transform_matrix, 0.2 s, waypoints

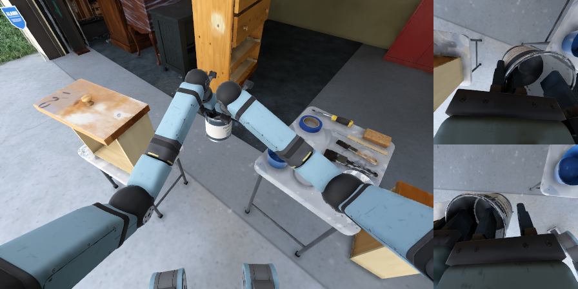R 673 -97 863, 43 -16 -89, -53 -84 -11, 42. L 729 -14 852, 30 -20 -93, -58 -82 -1, 10. Camera 145 -5 1337, 64 -4 -76, -7 -100 0
right matrix: 0.730 -0.532 0.429 0.673 -0.518 -0.840 -0.161 -0.097 0.446 -0.105 -0.889 0.863; gripper: 0.042
left matrix: 0.761 -0.577 0.295 0.729 -0.542 -0.816 -0.200 -0.014 0.357 -0.008 -0.934 0.852; gripper: 0.010

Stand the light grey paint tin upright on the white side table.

right matrix: 0.729 -0.532 0.431 0.675 -0.518 -0.840 -0.160 -0.096 0.447 -0.107 -0.888 0.856
left matrix: 0.762 -0.578 0.292 0.729 -0.540 -0.816 -0.205 -0.014 0.357 -0.001 -0.934 0.854; gripper: 0.000
